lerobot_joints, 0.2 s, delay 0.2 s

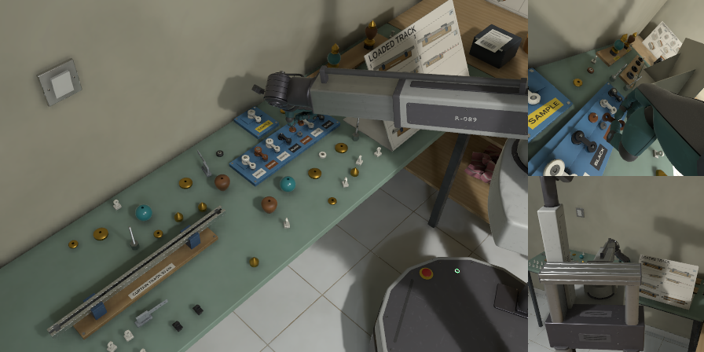R joints 0 78 185 -35 -91 111, 678 -109 70, -1 0 -100, -30 -95 0, 0, tips 18 38 104, 19 55 103, 7 33 78, -8 30 71, -17 31 63. Torso joints 693. Base. Camera 292 1058 1203, 26 -62 -74, -92 -39 0
{"j1.pos": -0.1, "j2.pos": 77.6, "j3.pos": 184.5, "j4.pos": -34.9, "j5.pos": -90.6, "j6.pos": 111.1, "grip.pos": 0, "thumb_x.pos": 17.5, "thumb_y.pos": 38.1, "thumb_z.pos": 104.1, "index_x.pos": 19.4, "index_y.pos": 54.5, "index_z.pos": 103.2, "middle_x.pos": 6.6, "middle_y.pos": 33.3, "middle_z.pos": 78.2, "ring_x.pos": -8.0, "ring_y.pos": 29.5, "ring_z.pos": 70.9, "little_x.pos": -17.2, "little_y.pos": 30.7, "little_z.pos": 63.2, "t1.pos": 693.4, "forward.pos": 0.0, "left.pos": 0.0, "turn_left.pos": 0.0}

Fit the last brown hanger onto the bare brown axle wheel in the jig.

{"j1.pos": 1.5, "j2.pos": 75.6, "j3.pos": 212.2, "j4.pos": -33.0, "j5.pos": -93.5, "j6.pos": 118.6, "grip.pos": 0, "thumb_x.pos": 17.6, "thumb_y.pos": 40.5, "thumb_z.pos": 102.5, "index_x.pos": 20.0, "index_y.pos": 52.4, "index_z.pos": 101.6, "middle_x.pos": 6.5, "middle_y.pos": 33.5, "middle_z.pos": 78.5, "ring_x.pos": -8.2, "ring_y.pos": 29.5, "ring_z.pos": 70.3, "little_x.pos": -16.9, "little_y.pos": 30.7, "little_z.pos": 64.0, "t1.pos": 693.4, "forward.pos": -0.1, "left.pos": -0.1, "turn_left.pos": 0.0}
